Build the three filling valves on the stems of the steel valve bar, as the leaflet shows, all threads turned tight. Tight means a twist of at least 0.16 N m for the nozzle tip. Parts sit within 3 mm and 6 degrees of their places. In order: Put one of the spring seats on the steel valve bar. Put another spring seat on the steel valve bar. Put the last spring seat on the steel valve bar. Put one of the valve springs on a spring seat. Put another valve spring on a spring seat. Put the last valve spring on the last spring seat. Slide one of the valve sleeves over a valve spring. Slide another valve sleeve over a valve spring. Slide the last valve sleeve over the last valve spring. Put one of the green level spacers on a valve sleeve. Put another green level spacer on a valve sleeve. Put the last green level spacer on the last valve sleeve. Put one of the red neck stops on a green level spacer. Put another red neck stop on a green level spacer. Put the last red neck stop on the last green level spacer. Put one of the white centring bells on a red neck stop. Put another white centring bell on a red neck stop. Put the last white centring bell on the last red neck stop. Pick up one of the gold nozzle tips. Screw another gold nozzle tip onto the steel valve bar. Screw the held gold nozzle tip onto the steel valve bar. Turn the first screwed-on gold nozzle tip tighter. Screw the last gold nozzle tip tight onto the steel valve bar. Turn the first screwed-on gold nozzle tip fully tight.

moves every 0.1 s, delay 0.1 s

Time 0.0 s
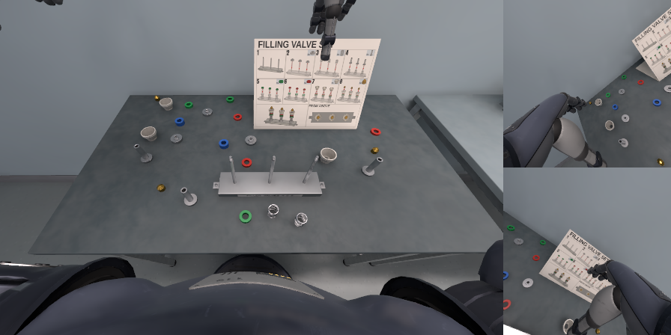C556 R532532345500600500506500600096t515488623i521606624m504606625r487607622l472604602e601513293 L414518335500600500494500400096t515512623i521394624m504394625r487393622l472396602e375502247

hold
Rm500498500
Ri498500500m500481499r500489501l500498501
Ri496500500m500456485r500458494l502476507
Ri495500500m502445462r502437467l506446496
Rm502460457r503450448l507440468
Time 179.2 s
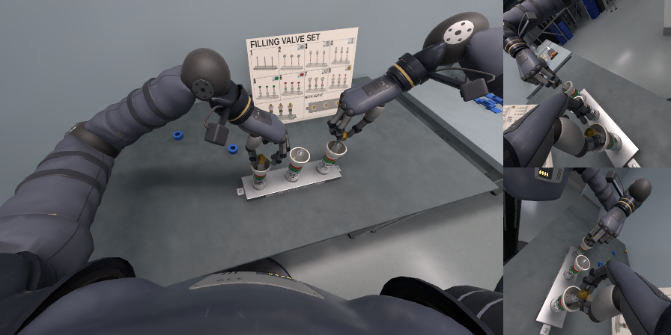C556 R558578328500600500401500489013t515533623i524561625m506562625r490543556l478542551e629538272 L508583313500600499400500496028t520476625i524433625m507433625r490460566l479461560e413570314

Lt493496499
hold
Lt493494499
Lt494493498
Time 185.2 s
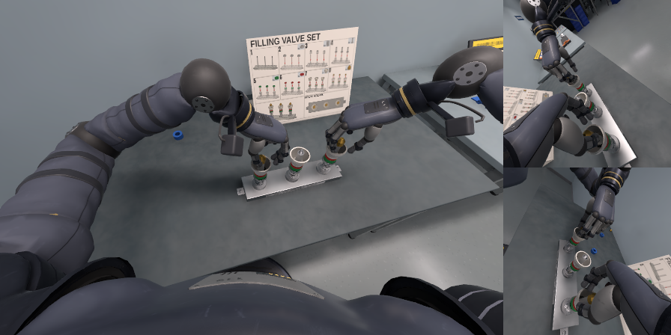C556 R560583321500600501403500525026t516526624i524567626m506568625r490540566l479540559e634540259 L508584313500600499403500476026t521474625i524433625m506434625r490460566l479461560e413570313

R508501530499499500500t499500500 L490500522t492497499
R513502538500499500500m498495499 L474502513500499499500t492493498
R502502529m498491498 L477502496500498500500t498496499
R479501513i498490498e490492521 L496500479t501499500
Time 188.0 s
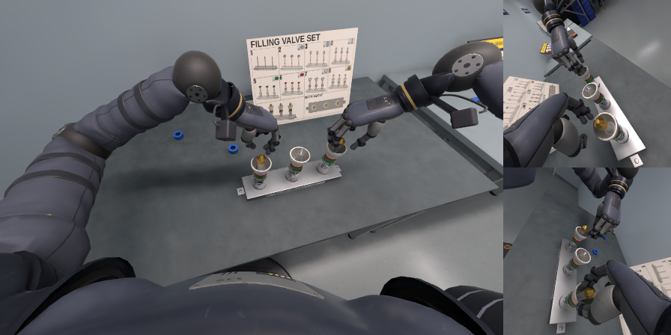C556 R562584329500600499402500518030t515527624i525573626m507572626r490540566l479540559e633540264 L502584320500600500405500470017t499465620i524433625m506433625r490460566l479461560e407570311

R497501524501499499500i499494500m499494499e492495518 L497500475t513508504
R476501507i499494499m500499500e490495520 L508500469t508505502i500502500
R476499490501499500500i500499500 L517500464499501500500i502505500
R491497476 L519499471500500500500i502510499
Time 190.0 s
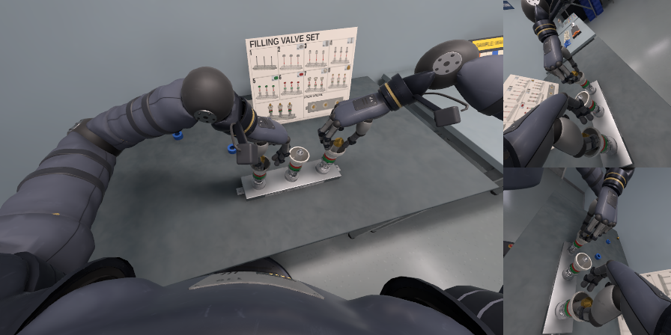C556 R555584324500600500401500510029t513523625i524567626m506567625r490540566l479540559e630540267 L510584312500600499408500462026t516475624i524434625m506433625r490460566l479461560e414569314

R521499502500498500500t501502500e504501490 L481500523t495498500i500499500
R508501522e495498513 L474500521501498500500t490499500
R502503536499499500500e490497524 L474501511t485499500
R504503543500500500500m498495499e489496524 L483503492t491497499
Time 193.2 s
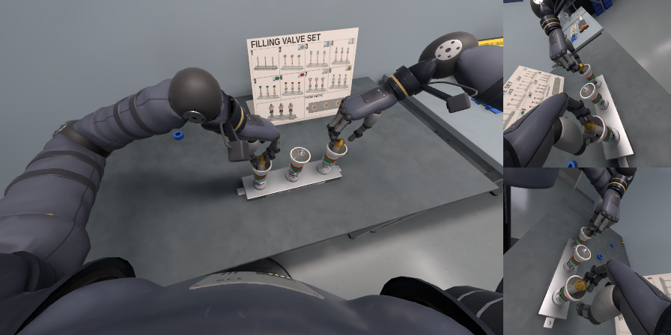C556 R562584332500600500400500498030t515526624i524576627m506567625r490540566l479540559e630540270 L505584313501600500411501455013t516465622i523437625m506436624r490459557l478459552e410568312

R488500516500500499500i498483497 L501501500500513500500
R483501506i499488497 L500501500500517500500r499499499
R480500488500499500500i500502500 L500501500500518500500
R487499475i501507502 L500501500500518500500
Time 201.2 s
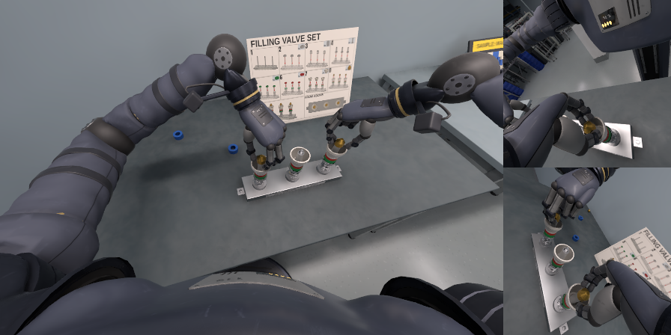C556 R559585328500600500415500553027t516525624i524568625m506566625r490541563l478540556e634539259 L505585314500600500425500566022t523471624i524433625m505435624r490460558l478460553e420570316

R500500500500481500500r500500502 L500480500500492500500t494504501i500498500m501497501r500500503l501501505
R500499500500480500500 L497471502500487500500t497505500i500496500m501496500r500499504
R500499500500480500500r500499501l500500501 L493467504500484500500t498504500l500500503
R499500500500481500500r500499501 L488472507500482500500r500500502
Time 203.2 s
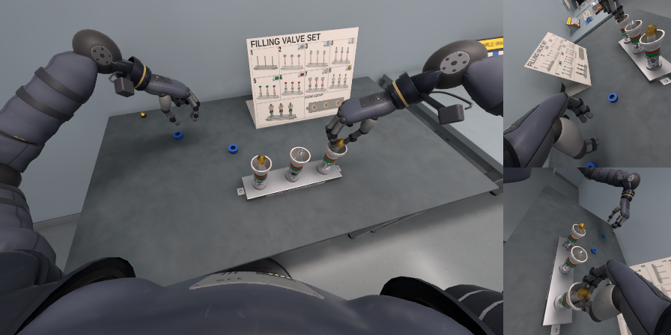C556 R559585328501600500403501524011t510535623i524562625m506561624r490540559l479540553e632539264 L445588355501600499417500444033t515477624i524429626m506429625r490459566l479461559e377565286

R500501499500518500500t511526489r500501498l500501498 L463514526501482501500
R499501500500518500500 L463514526501481501500
R500501500501518500500t514525489r500501499l500501499 L463514526500481500500e495497493
R500501500501518500500 L463514526500482500500
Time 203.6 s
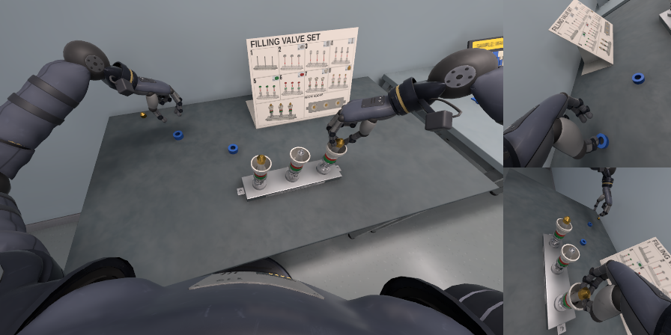C556 R559585328500600500411500546009t507536622i525561624m505560624r490541557l478541551e633539260 L430593365501600499433500425033t515477624i524429626m506429625r490459566l479461559e375565283

R500501500500518500500 L463514526500482501500
R500502500500518500500t517525489i496487495r499501499e501495494 L463515526500481501500
R500502501500518500500 L463515527501481501500
R500502501500518500500t519526488r500501499 L463515526501482501500
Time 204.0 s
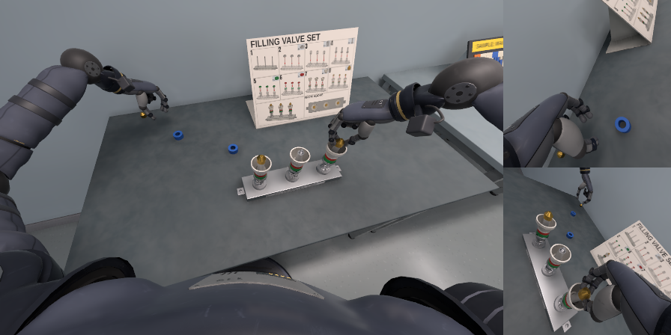C556 R559585328500600500426500567010t507536622i525561624m505561624r490542556l478542551e634538257 L414599377501600499457499410033t515477624i524429626m506429625r490459566l479461559e375565283

R500502501500518500500 L464515527500482500500
R500502502500519499500 L464515527500481500500
R501502502500518499500 L464515527500481501500
R501502502500513500500t517528487m501485493 L464516527500481501500
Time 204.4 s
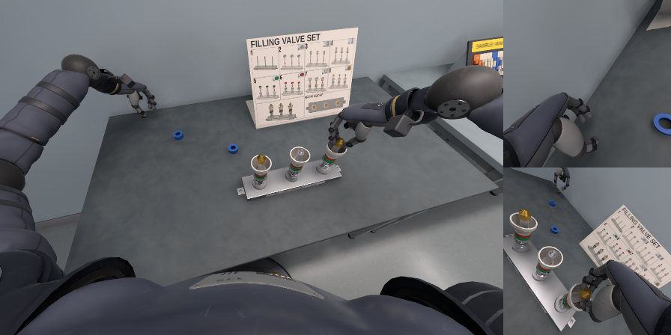C556 R559585327500600501445499584011t510535623i525560624m505562624r490543556l478542551e635538256 L398606388501600499484499401033t515477624i524429626m506429625r490459566l479461559e378567287

L465516527501482501500
L472513523501485501500
Rt519528487 L480509517500489501500
L489505510500494501500
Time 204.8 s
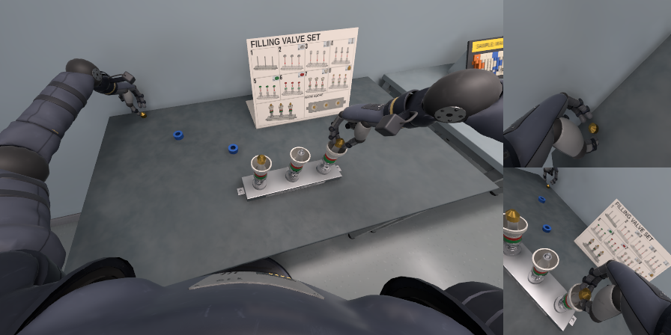C556 R559585328500600501452499588012t511534623i525561624m507562624r490543556l478542551e635537256 L384612398501600499508499400033t515477624i524429626m506429625r490459566l479461559e384568294

hold
Lm500499501
Lm500498501
Rt512526489i497488496m498488495
R499502501499497499500t507511497i498495499m499495498 Lm500498500
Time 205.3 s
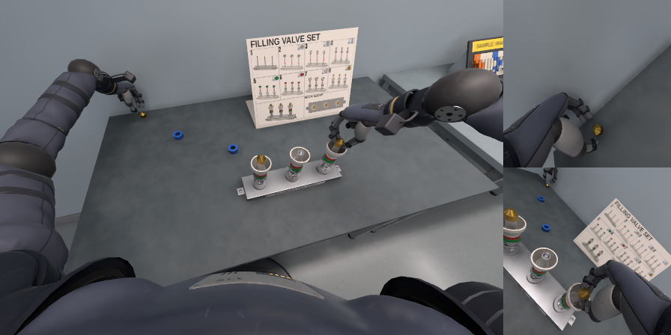C556 R559585328500600501452499588012t513534623i524562624m508561624r490543556l478542551e634537257 L382612399500600499511499401033t515477624i524429626m506430625r490459566l479461559e386568296

R499502502499493499500t500499500i500501500m500501500
R499501503500490500500t500498500i501502500m501502500
R499501502500488500500t501498500i501503500m501504500
R500501501500485500500t501498500i500504500m501505500
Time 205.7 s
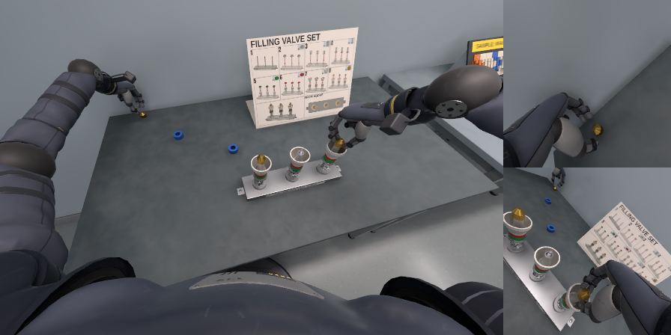C556 R559585328500600501444500583017t512531624i524563625m507562624r490543556l478542551e634538257 L382612399500600499511499401033t515477624i524429626m506429625r490459566l479461559e386568296

R499500501500483500500t501498500i500502500m500503500 Lm500498500
R500499501500482500500i500499500
R500499501500481500500
R500500500499481500500i500499500
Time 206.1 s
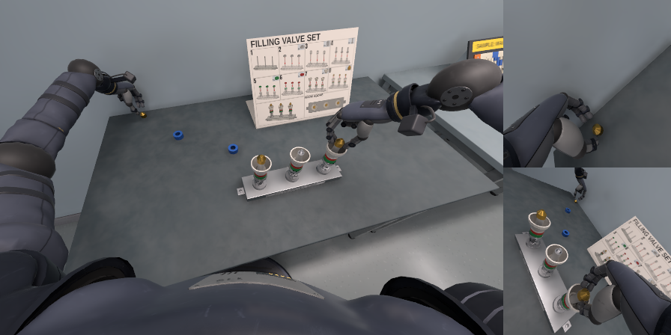C556 R559585328500600501426500567023t513528624i525566625m508566624r490543556l478542551e634538258 L382612399500600499511499401033t515477624i524429626m507429625r490459566l479461559e386568296

R500500500499481500500t501498500i500501500r500500503l501498502 Lm499497500
R500500500500481500500e497497508
R500499501500480500500i499502500m499501500r500499503l501498503
R500499501500480500500i499502501m499501501r500500504l500499504
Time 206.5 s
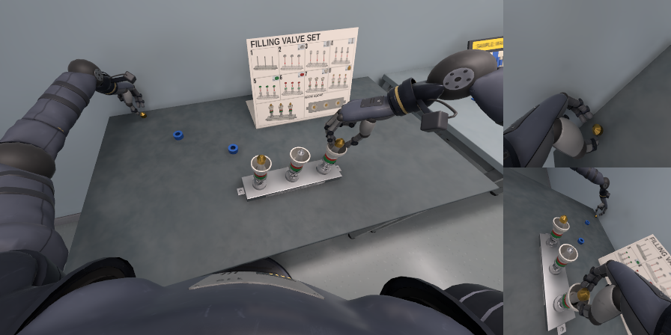C556 R559585328500600500408500540024t514527624i525566625m508566624r490542558l479540553e633538262 L382613399500600499511499401033t515477624i524429626m506429625r490459566l479461559e386568296

R499500501500481500500t501499501m499501501r500498506l500499504 L499501501
R499500500500481500500
R500500500500481500500t501502500i500497500m499498500r500499504l500500504
R500500501500481500500t501506499i500496499m500497499l500500502 Lm500497501
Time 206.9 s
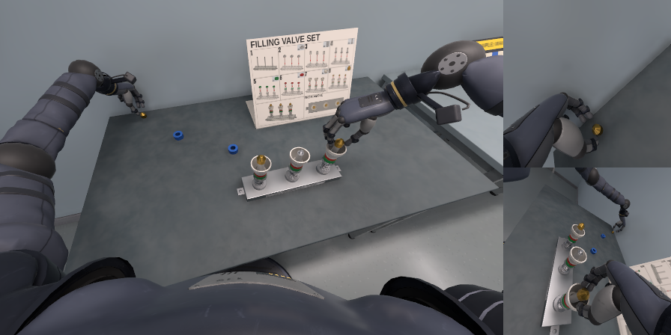C556 R559585328500600500401500515027t514526624i524568626m507567625r490541564l479539557e631539266 L382613399500600500511500401033t515477624i524429626m506429625r490459566l479461559e386568296

R500499501499481500500t500502500i500498500m500499500l500500502
R500500501499487500500t500504500i500495500m500496500
R501500500i500501500 Lm500498500
Rt500504500i500500499m500496500
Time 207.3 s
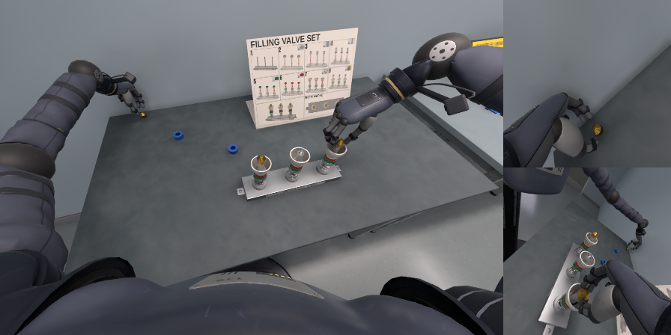C556 R559584328500600500401500489020t515529624i524565626m506565625r490541566l478539560e629539271 L382613399500600500511500401034t515477624i524429626m506428626r490459566l479461559e386568296

R501501500t500504500m500496500
Rt500504500m500501500
Rt501508497i499495499m500495498r500500499l501501499
R500501500500506500500t502520492i498489497m499490495r500500497l501501497e502497495
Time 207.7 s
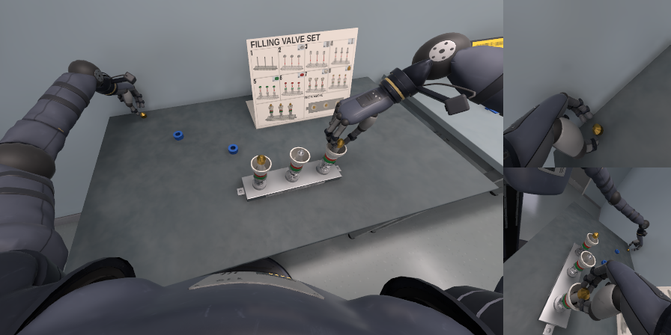C556 R559584328500600500401500489017t515533625i524566625m506563625r490541566l478539560e629539271 L382613399500600500511500401034t515477624i524429626m506428626r490459566l479461559e386568296

R500501500500513500500t503524490i498487496m499487494
R500501500500517500500t503520493i498490497m500489496r500500497l501500497 Lm500498500
R500501500500518500500t504521492i498489497m500489495r500500497l500500498
R500501501500517500500t506524490i498488496m500487494l500500498
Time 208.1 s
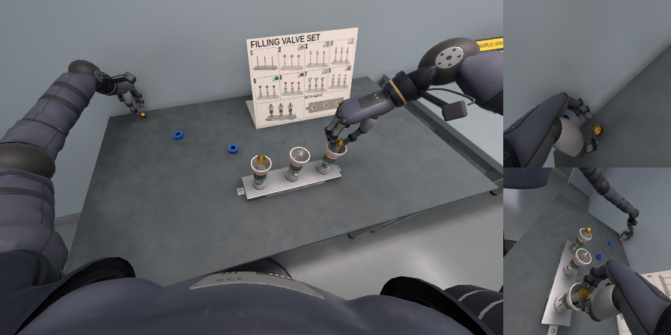C556 R559585328500600500400500508013t513535623i524564625m506562625r490541563l479540556e631539268 L382613399500600500511500401034t515477624i524429626m506428625r490459566l479461559e386568296

R500501501500517500500t507527488i498487495m499485493r500500497l500500498
R500501501500518500500t508528487i498487495l500501498
R500501500500518500500t509528487m498484493r500500497l500501498
R500501501500518499500t511528488l500501498
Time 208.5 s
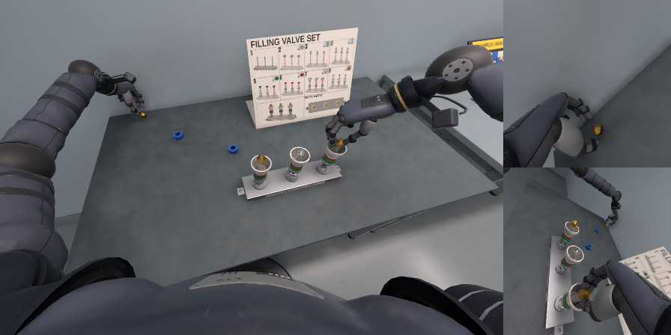C556 R559585328500600500406500534012t509535623i524562624m507562625r491540559l479540554e633539263 L382613399500600500511500401034t515477624i524429626m507428625r490459566l479461559e386568296

R501501501500518499500e503496490
R500501500500517500500t513527488r499501498l500501498
R499501500501517500500 Lm500499499
R499501500500518500500t515526488i497486496m501488494
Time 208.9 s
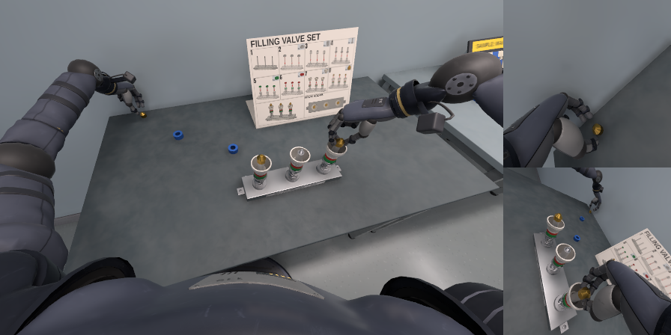C556 R559585328500600500419500559008t508537622i525562624m504559624r490541556l478542551e634538258 L382612399500600500511500401033t515477624i524429626m507429625r490459566l479461559e386568296

R499501500500518500500t516526488r500502499 Lm499498500
R499502500500518500500
R499502500500518500500t518526488i496487495m500487493
R499502500500518499500t520526488
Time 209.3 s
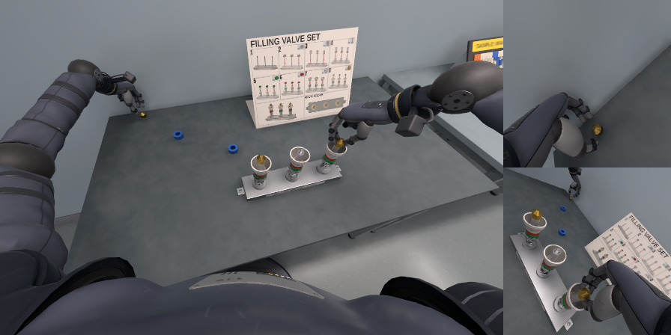C556 R559585328500600501435499576007t506538622i526561624m506560624r490543556l478542551e635538256 L382612399500600500511500401033t515477624i524429626m506429625r490459566l479461559e386568296

R499502500499518499500
R498502498499513500500t511524490i496488496m499489495
Rt510525489i496485495m499492497 Lm500497501
L499500501500500499500m501496501
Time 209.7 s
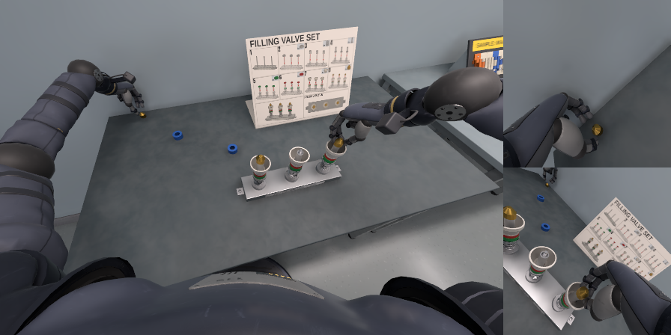C556 R559585328500600501452499588003t507540621i525563625m506554621r490543556l478542551e634538257 L381612399500600500511500401033t515477624i524429626m506430625r490459566l479461559e385568296

R496501498
hold
R496498499t512523490i497484495m500492497
R496494500
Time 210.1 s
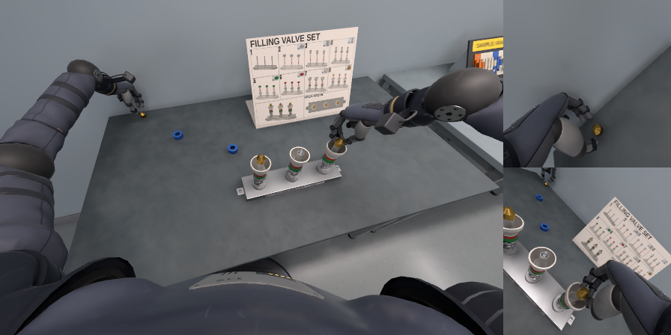C556 R559585328500600501453499588000t506542620i524562625m505553622r490543556l478542551e634538256 L381612399500600500512500401034t515477624i524429626m506429625r490459566l479461559e385568295

R496490500
R496485500t512525489i496482493m500490495e498491502
R495481500
R495482498m499490495
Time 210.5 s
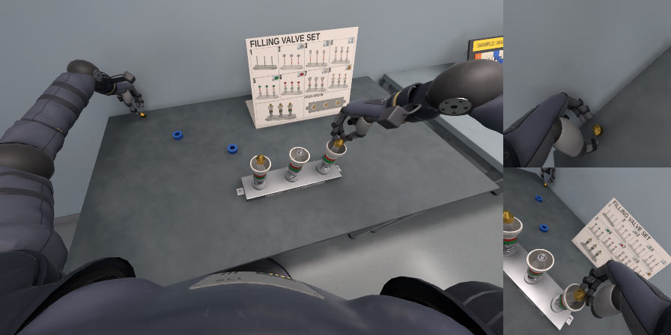C556 R559582329500600501453499588000t508548620i523557624m507554624r490543556l478542551e634536257 L381613399500600500512500401033t515477624i524429626m506429625r490459566l479461559e385568295

R499490498499496499500t507511494i500496498m498491495r500500502l500500501
R501494501500493500500t505494501i501508502m499501498r500497503l501499503
R501497502500490500500t504479505i502515504m500510500r500498506l501498507
R500499501500487500500t503477505i501516503m500511500r500498508l500498505
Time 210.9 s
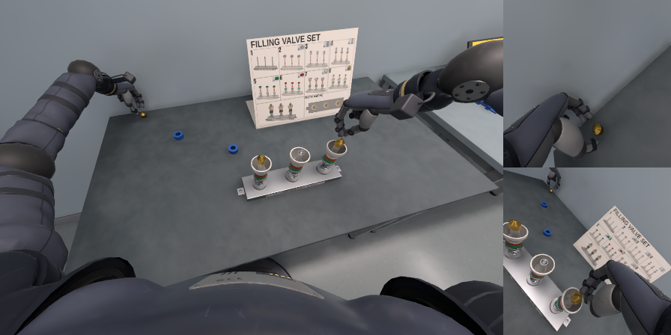C556 R559577328500600501447500585000t512547620i523554623m507558624r490541558l479541553e634535257 L381613399500600500512500401034t515477624i524429626m506428626r490459566l479461559e386568296

R500500500500485500500
R500501500500483500500m500504501r500500504l500500502 Lm500498500
R500500501499482500500
R500500501499481500500
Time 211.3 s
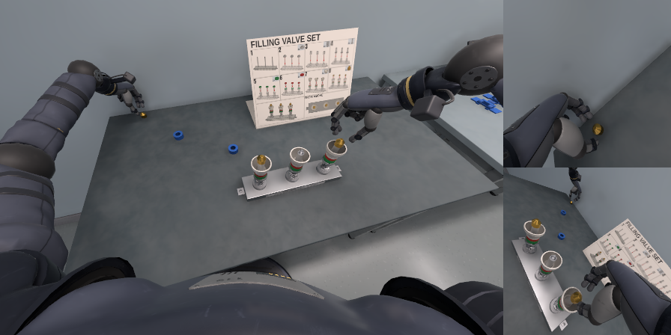C556 R559577328501600501428500570027t515526624i523568625m507568625r490540566l478539558e634536257 L381613399500600500512500401034t515477624i524429626m506428625r490459566l479461559e386568296

R500501501500481500500l500500501
R500502500500481500500
R500504500500480500500
R500507501500480500500e496499510
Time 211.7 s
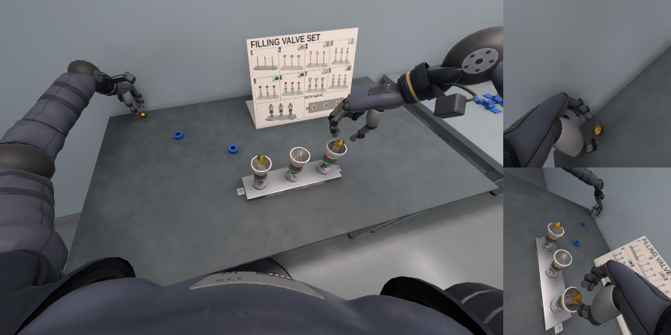C556 R559578328501600500411500546028t515525624i523568625m507568625r490540566l478539559e633537260 L382613399500600500512500401034t515477624i524429626m506429625r490459566l479461559e386568296

R500508501500481500500
R500509501500481500500
R500510501500481500500
R500510501499481500500t500502500i500499500m500498500
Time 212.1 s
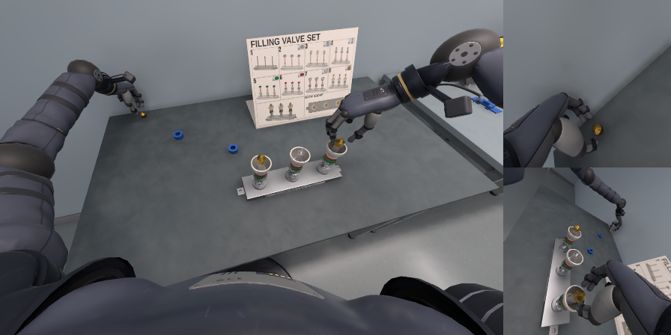C556 R559582328500600501401500515028t515525624i523568625m507568625r490540566l478539559e631538266 L382612399500600500512500401034t515477624i524429626m506429625r490459566l479461559e386568296

R500508501499481500500t501504499m500497499l501500500
R500506501500481500500t500501500i500500501m500498500l501500501
R501503499500487500500t500504500i500497500m500495500
Ri500496500 Lm499498500
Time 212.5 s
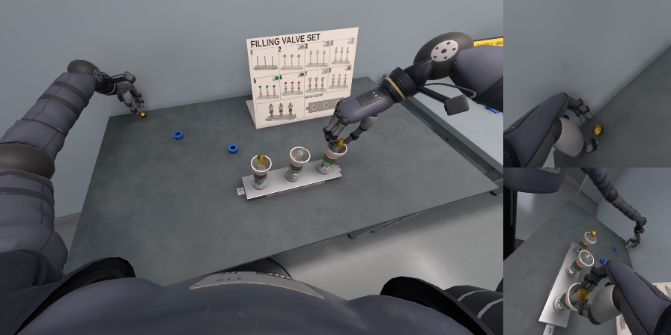C556 R559584328500600500401500489023t515528624i523567626m507565625r490540566l479539560e629539271 L382612399500600500512500401033t515477624i524429626m506429625r490459566l479461559e386568296

R501500499i500495500m500495500
Rt500503500i501500500m500500499
Rt500503501i500501500 Lm500497500
R501501500t500504500
Rt501507498i499494499m500494499r500500499l500500499
